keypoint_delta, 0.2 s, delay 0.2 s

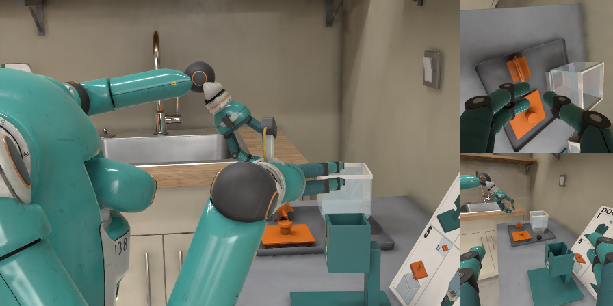R 75 250 937, 27 17 95, 96 -7 -26, 126, tips 0 -75 146, 12 74 147, -12 74 147. L 64 365 1557, 59 81 1, 78 -57 -24, 16, tips 0 17 146, 12 -16 147, -12 -16 147. Base. Camera 529, -1 22 97, 100 2 0

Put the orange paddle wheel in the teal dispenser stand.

L522544506481516522484508503t500501500i500500500m500500500 B500500500
